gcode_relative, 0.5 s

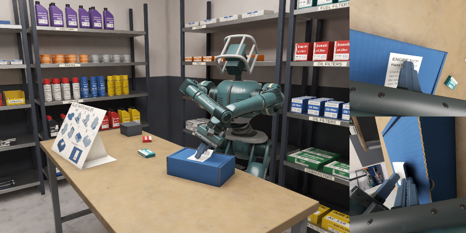R 589 95 902, 84 -5 -54, -54 -4 -84, 0. L 671 104 898, 24 -41 -88, 6 -90 44, 0. Base. Camera 1644 694 1303, -79 -58 -20, -59 81 -1

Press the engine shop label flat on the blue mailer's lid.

T1 G91 G1 X-1.0 Y0.0 Z0.9 A0.0 B0.0 C0.0 S14.1
T2 G91 G1 X0.3 Y-0.3 Z-0.3 A-0.2 B0.2 C0.1 S0.4
